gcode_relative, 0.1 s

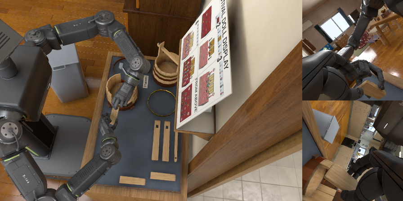R 422 -40 158, 35 85 -38, -91 41 7, 26, tips 12 19 104, 20 57 106, 6 58 105, -8 36 47, -18 35 43. L 445 -7 238, -22 -31 -92, 35 86 -37, 21, tips 12 -23 104, 20 -56 105, 5 -56 105, -8 -33 55, -18 -33 50. Base. Camera 571 -463 1183, 2 46 -89, 99 8 6

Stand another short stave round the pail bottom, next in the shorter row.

T1 G91 G1 X0.0 Y0.0 Z0.0 A0.0 B0.0 C0.0 S11.8
T2 G91 G1 X-0.6 Y-0.4 Z-2.2 A-0.2 B-0.4 C-0.1 S21.0
